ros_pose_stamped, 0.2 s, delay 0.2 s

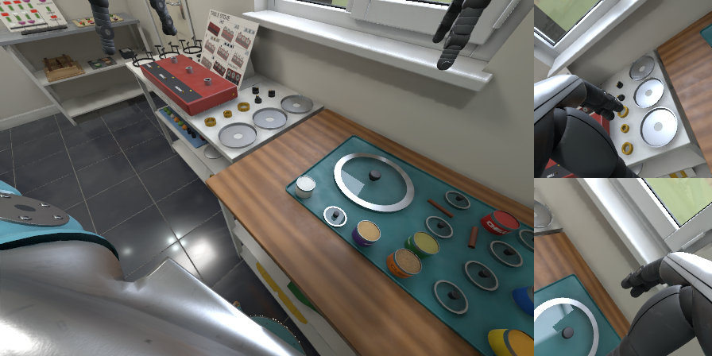R 553 -17 406, 0 0 -100, 100 0 0, 96, tips 15 -12 123, 24 105 124, 6 106 125. L 387 416 398, 0 0 -100, -100 0 0, 96, tips 15 12 123, 21 -106 124, 4 -106 125. Base. Head 31 50. Camera 159 39 494, 55 32 -77, 51 -86 0
right_pose: {position: {x: 0.5528, y: -0.0175, z: 0.4062}, orientation: {x: -0.708, y: -0.706, z: 0.002, w: 0.001}}
right_gripper: {position: 0.0960}
right_thumb: {thumb_x: 0.0151, thumb_y: -0.0120, thumb_z: 0.1231}
right_index: {index_x: 0.0240, index_y: 0.1054, index_z: 0.1243}
right_middle: {middle_x: 0.0060, middle_y: 0.1061, middle_z: 0.1253}
left_pose: {position: {x: 0.3865, y: 0.4157, z: 0.3982}, orientation: {x: -0.707, y: 0.708, z: -0.001, w: 0.000}}
left_gripper: {position: 0.0960}
left_thumb: {thumb_x: 0.0151, thumb_y: 0.0120, thumb_z: 0.1231}
left_index: {index_x: 0.0212, index_y: -0.1056, index_z: 0.1242}
left_middle: {middle_x: 0.0041, middle_y: -0.1062, middle_z: 0.1253}
base: {forward: 0.0000, left: 0.0000, turn_left: 0.000}
head: {pan: 0.533, tilt: 0.881}

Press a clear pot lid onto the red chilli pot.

right_pose: {position: {x: 0.5492, y: -0.0330, z: 0.3969}, orientation: {x: -0.689, y: -0.725, z: 0.002, w: 0.001}}
right_gripper: {position: 0.0905}
right_thumb: {thumb_x: 0.0151, thumb_y: -0.0040, thumb_z: 0.1241}
right_index: {index_x: 0.0240, index_y: 0.0944, index_z: 0.1253}
right_middle: {middle_x: 0.0060, middle_y: 0.0981, middle_z: 0.1253}
left_pose: {position: {x: 0.3867, y: 0.4155, z: 0.3982}, orientation: {x: -0.707, y: 0.708, z: -0.001, w: 0.000}}
base: {forward: 0.0000, left: 0.0001, turn_left: 0.000}
